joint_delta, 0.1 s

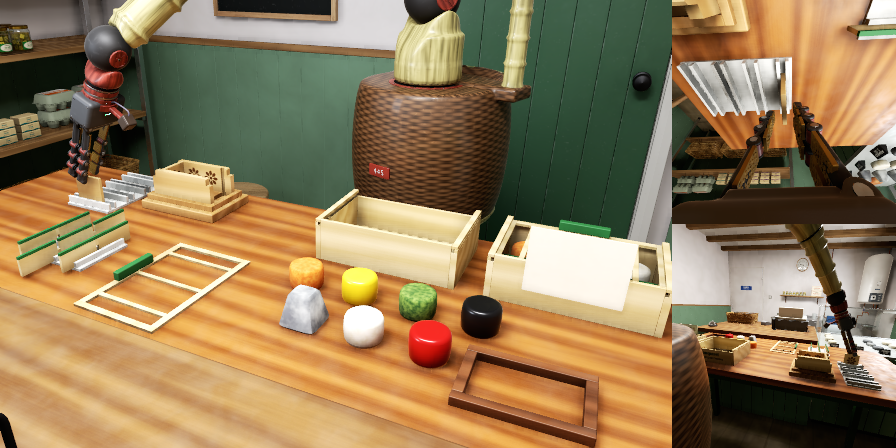R joints 22 35 52 42 -32 38 74, 721 -377 89, 13 -41 -90, 95 31 -1, 30. Torso joints 352. Base. Camera 1177 797 472, -66 -63 -41, -69 72 0

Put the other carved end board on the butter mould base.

R500517502492492490510500
